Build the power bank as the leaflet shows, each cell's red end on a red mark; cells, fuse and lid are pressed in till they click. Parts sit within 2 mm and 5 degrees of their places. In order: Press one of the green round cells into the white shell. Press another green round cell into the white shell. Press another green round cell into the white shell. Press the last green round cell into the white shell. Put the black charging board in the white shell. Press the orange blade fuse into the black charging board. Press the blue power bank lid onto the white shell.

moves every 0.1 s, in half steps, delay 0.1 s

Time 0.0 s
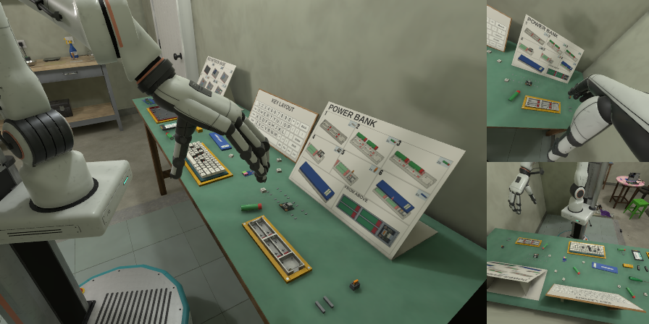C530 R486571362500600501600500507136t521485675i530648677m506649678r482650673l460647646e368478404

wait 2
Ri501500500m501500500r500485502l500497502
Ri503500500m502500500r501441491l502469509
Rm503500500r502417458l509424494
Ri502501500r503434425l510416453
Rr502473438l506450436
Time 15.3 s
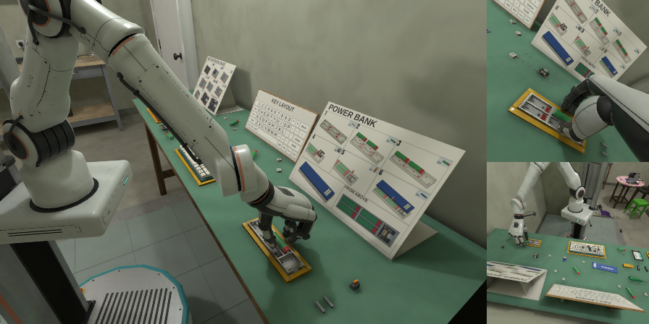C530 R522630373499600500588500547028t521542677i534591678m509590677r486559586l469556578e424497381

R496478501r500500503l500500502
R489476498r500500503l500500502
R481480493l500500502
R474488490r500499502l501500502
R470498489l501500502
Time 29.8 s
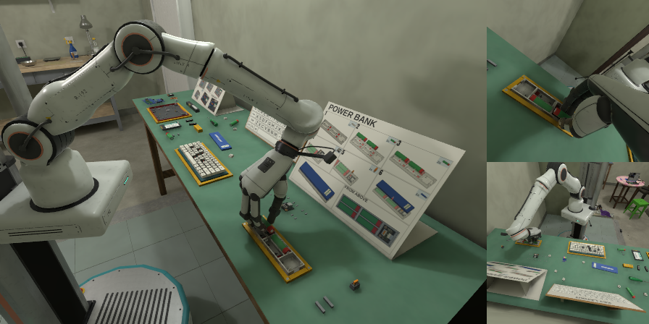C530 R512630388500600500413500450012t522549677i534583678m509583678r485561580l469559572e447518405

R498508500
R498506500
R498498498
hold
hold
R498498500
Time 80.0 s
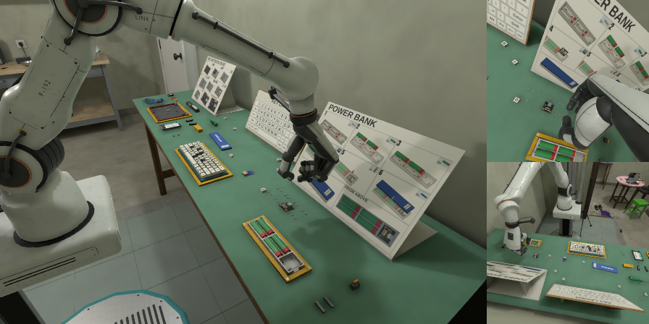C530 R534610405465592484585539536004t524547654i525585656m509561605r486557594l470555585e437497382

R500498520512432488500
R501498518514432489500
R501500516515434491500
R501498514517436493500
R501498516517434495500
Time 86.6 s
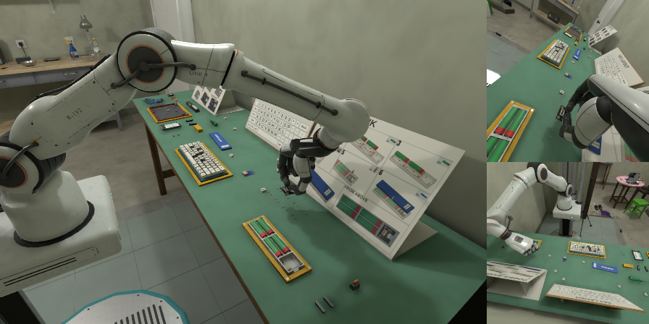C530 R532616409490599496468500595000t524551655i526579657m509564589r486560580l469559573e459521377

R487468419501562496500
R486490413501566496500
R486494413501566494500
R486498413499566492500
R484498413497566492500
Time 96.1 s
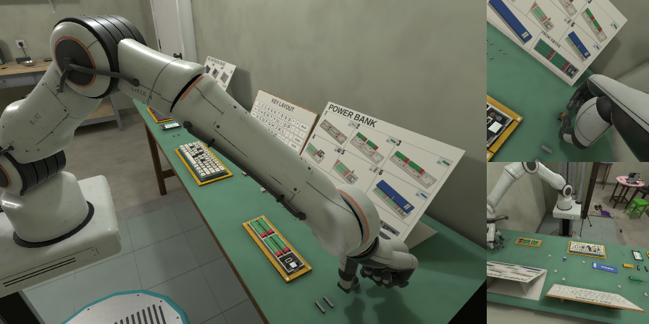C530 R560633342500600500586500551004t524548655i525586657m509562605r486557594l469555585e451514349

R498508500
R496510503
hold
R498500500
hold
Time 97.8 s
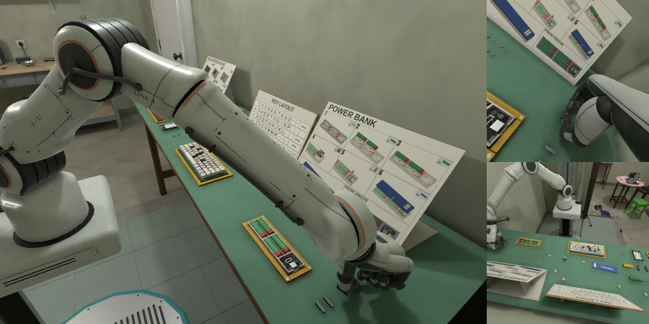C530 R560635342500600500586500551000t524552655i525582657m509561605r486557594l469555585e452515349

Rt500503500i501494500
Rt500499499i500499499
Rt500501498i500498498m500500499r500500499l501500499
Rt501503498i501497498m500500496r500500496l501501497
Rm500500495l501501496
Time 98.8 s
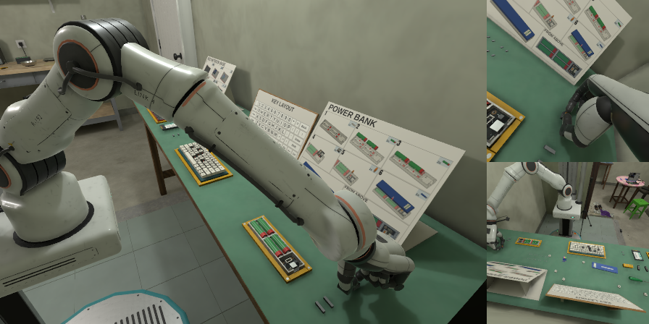C530 R560635342500600500586500551000t524553655i526578657m509562596r486557586l470557578e452515349

R492474503t500503499i500498499m500501496l500501497
R487450506m500501499r499502499l500500499
R479424510m500501502l500500501
R465412519500502500500r500501501
R437418532t501503498i501497498
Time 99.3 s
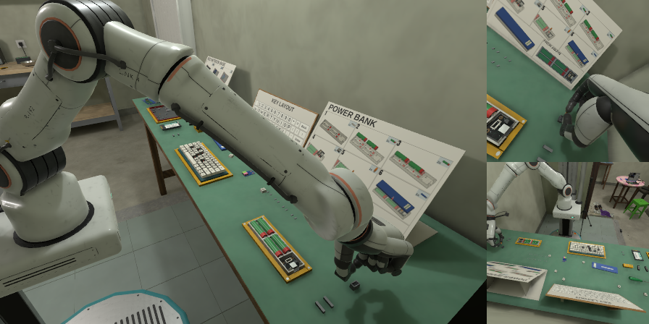C530 R557623344501600500586499551000t524553655i526579657m510563594r486559583l469558576e447509351

R411440545500502502500t501504498i501496498m500500499r500501499l501500500
R394470554500504502500m500500498r500501498l501500498
R394504554t501505498i501495498m500501497r500501497l500501498
R407540545501502504500m500501497r499501497l500501498
R427566536l500501498
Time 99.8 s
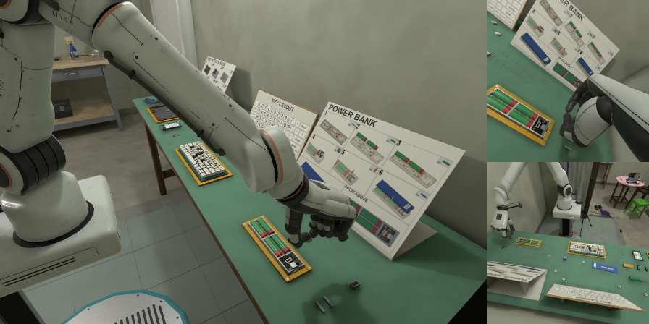C530 R533615356502600500588498548000t524553655i526579657m510564592r486560582l469559574e427491359

R459576520m500500498r500501498
R485568507
R496550501500500502500r500501499
R498530500
hold
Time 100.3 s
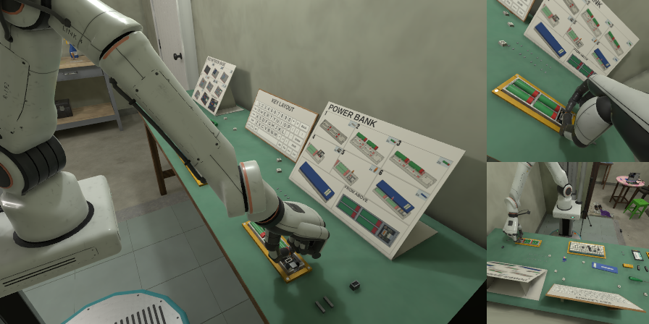C530 R525632359500600500588500548000t525553655i526579657m510564589r486561580l469559572e430493359

R498500500t500503498i500497498
Rt500502499i500498499m500499503r500499502l501499502
Rm499499504r500498504l501498503
Rm499499505l501498504
Rr500499503
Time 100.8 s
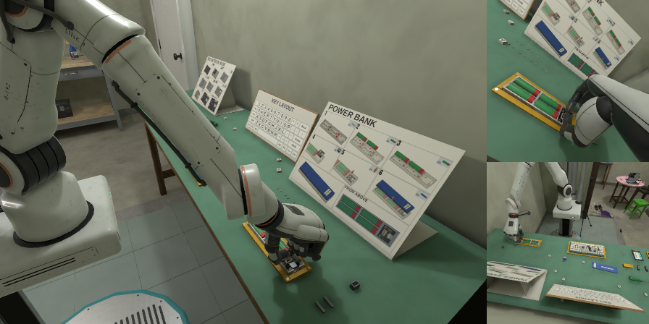C530 R525633359500600500588500548000t524553655i526579657m509563592r486559583l469558575e431493359

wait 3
Rm500500502l501500501
R500498500
hold
hold
R498500500
R498502500501506496500
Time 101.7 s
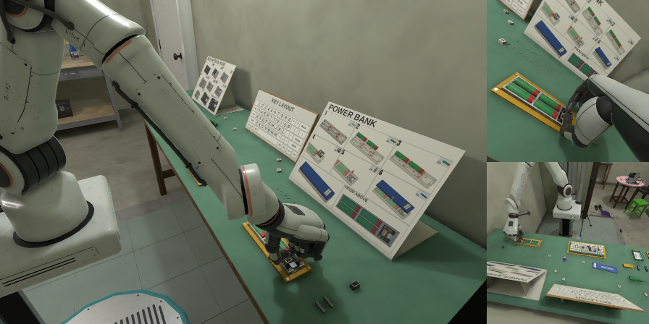C530 R526633359500600500588500548000t524553655i526579657m509562596r486559585l470557577e431493359

R498502502504514491500
R498504502504514491500i500498498
R498508500i500497498
R498512500m500500499
R498510500i500498499
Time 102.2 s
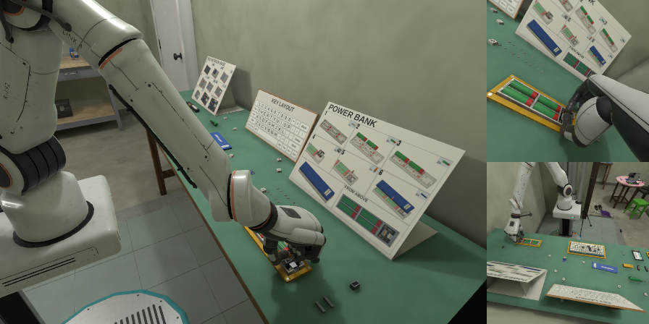C530 R526634360505600502591495541000t524553655i526579657m509562596r486559585l470557577e431493359

R498508500500500500500
R498498500t501503499i501497499
Rl500500499
Ri500497499r500500499
hold
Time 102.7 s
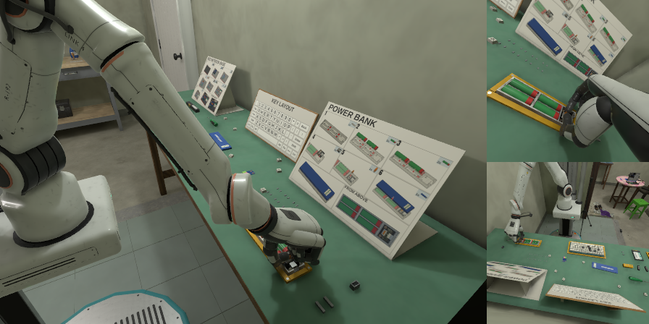C530 R526635360505600502591495540000t524553655i527578657m509562595r486559585l470557577e431494358

hold
hold
R498504502t501504498
R498510502t501507497i501495497m500501498r499501499l501501499
R498516500t501508497i501493497m500501497r499501497l501501498
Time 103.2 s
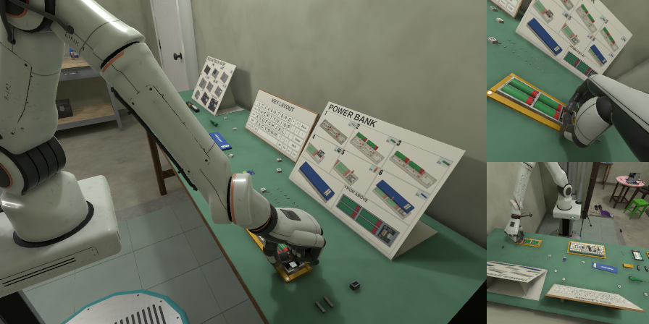C530 R526635360505600502591495540000t524553655i526578657m509562595r486559584l469557577e431494358

R496520501t502510496i502492496m500501496l500501497
Rt502511495i502490496m500501497r500501497
Rt502512495i502489495m500501497r500502498l500501498
Rt502513494i502488495
Rr500501499
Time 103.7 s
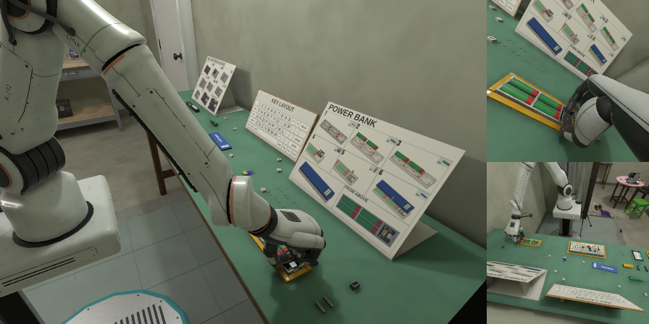C530 R526636360505600503591494540000t524552654i527578655m509564590r486560580l469559573e432494358

hold
R494522503
R494528503
hold
hold
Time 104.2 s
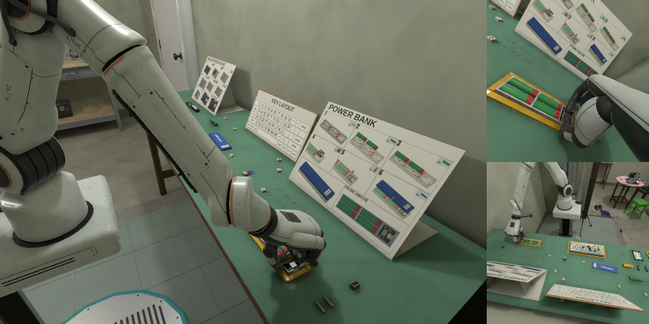C530 R527636359506600503591494540000t525551654i527577654m509564589r486561580l469559572e433494358

R494510503t501511496i501491497
R494498503t500504499i500497499
R496496503t500499500i500500499
R496494503t500498499i500501499
R498486500t500497500i500502500
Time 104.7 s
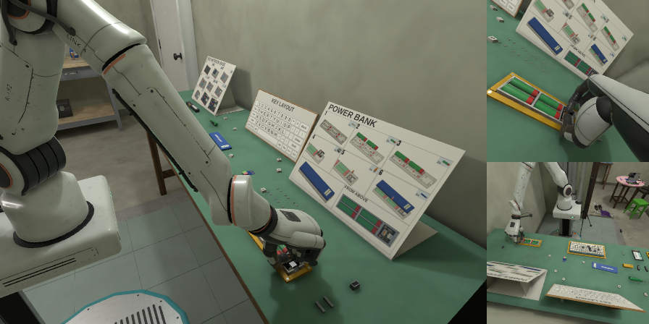C530 R526636360505600502591495541000t524551654i527578655m509564589r486561580l469559572e432494358

R498476500
R500470500499500504500t501500500i499504501m500498507r500500504l500500503
R502470500497500507500i499504501m500499508r500497508l500499505
R502480500497500505500t500500501i499503502m500500508r500498505l501497508
Ri499502501m500499508r500496506l501498505
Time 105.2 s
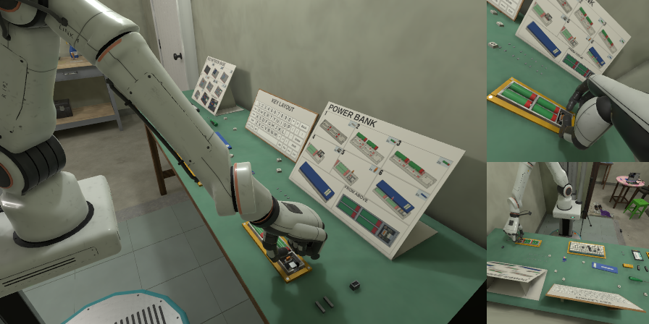C530 R526630360502600501591497541002t525549654i526583655m509562595r486560584l468559576e429492360

Rm500499507r500497505
Rm500499505l501500502
R498496500t500497500i500502500m500500503r500500503l501500502
R497478505t500492500i499508500r500501502l500500502
R496456511t499487500i498512500r500501502l500500502
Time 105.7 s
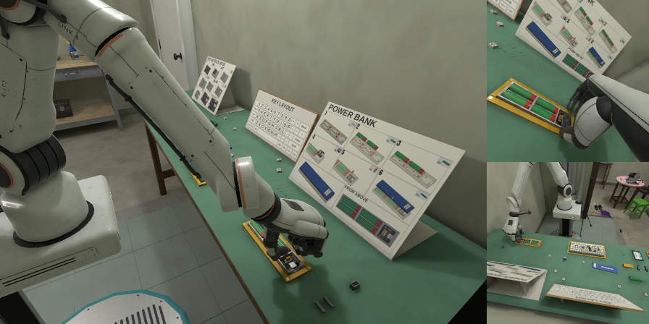C530 R526629360501600501591498541003t524548655i525586656m509561605r486556592l470556582e428491360

R494430523t499485502i498514502
R491418540l501499501
R489426573l501499501
R488450602
R489474620
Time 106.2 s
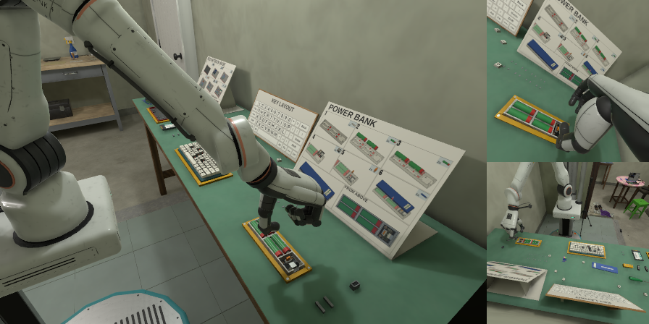C530 R524613369502600501591498540029t523531657i523602658m509561605r486557594l470556584e416485366

R488490626500500500500
R489498630
R491498628502502500500
R489498622
R490496616
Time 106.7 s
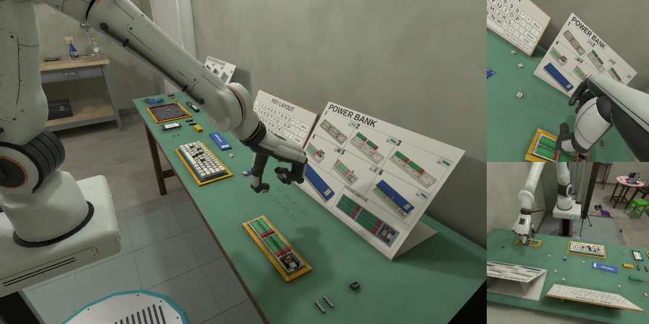C530 R522610402501600500592499540030t523530657i523602658m509561605r486557594l470555585e411483376

R491496607
R492496601
R491496599
R491496599
R491496599504500499500
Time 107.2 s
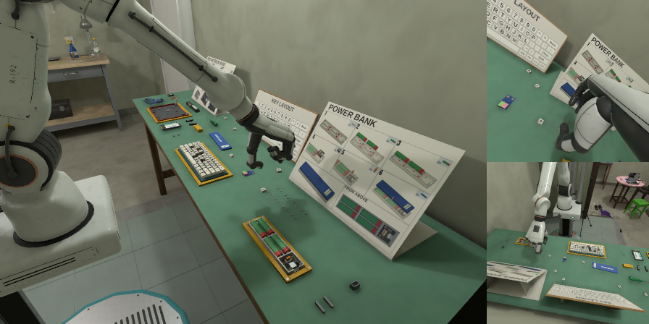C530 R519610431501600499592500539030t523530657i523602658m509561605r486557594l470555585e413484384

R486498604
R480498615
R471500619
R459498619502500500500
R445498614
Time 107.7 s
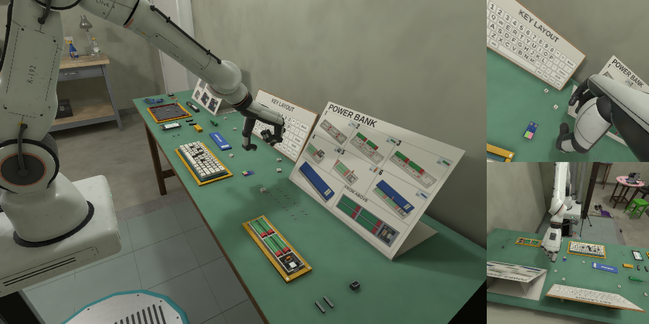C530 R515610460501600500592500539030t523530657i523602658m509561605r486557594l470555585e416487395

R438498607
R430498610
R430498608
R432498606
R434498605500502502500
